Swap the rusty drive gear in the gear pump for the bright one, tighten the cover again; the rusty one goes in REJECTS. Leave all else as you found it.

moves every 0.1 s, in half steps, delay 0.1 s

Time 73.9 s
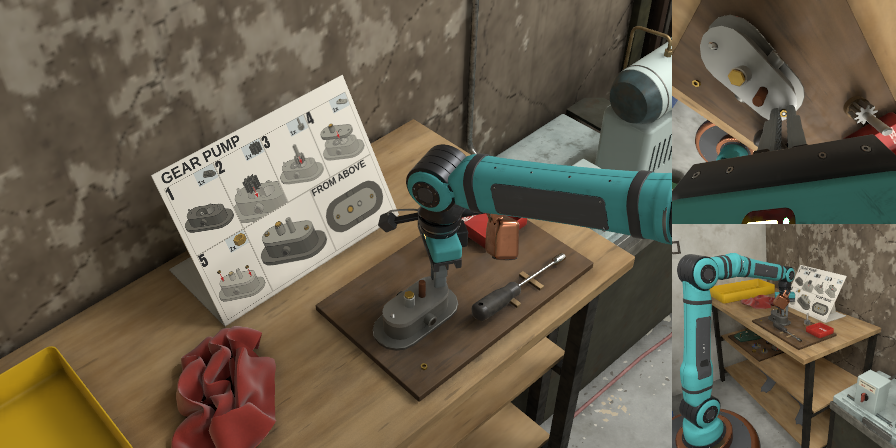C543 R527782508500600500483500599009

R501498498500414500500
R501498498500374500500
R501498498500356500500
R501498498500348500500
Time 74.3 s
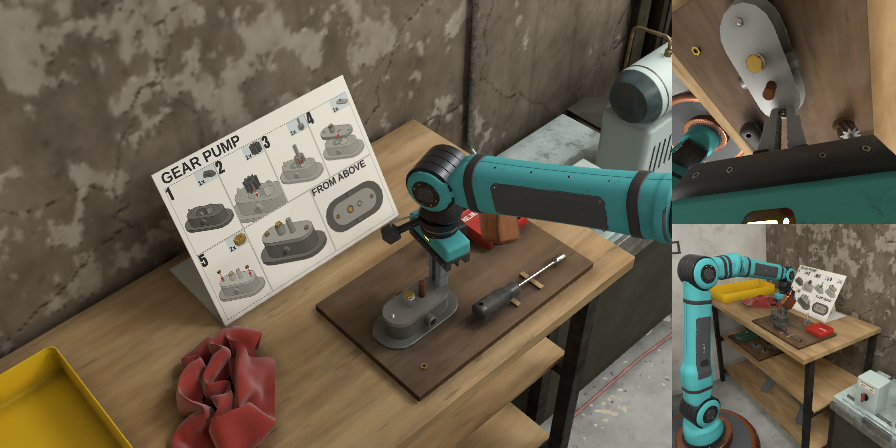C543 R527782508500600500435500576009

R501498498499346502500
R501498498499346502500
R501498498499346502500
R501498498500346500500
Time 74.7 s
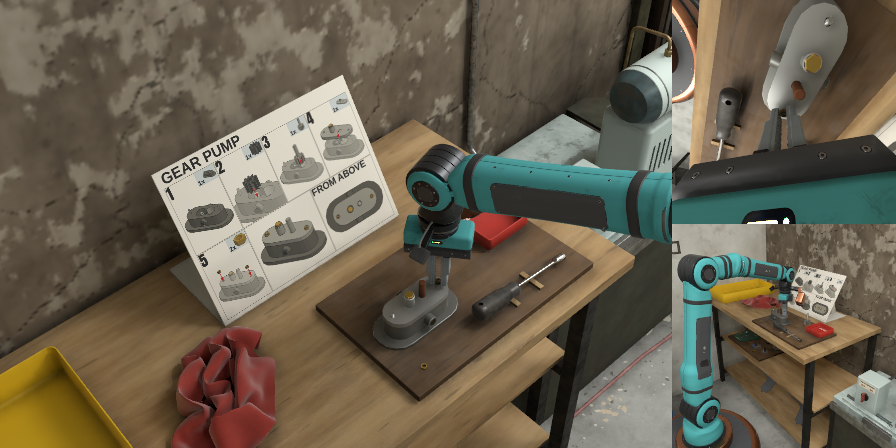C543 R527781508500600500400500503009

R503498499500346500500
R503498499499346502500
R503498499499348502500
R503498499499348502500
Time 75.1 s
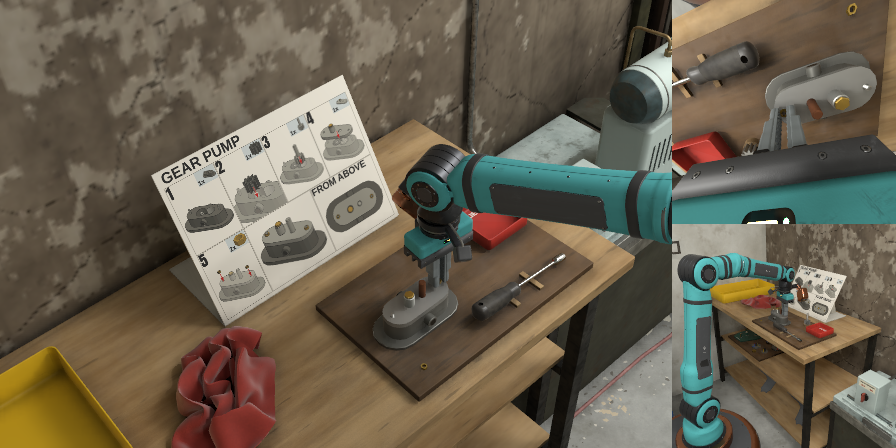C543 R527781508500600500431500428009

R501498498500348500500
R501498498500346500500
R501498498500346500500
R503498499497346501500
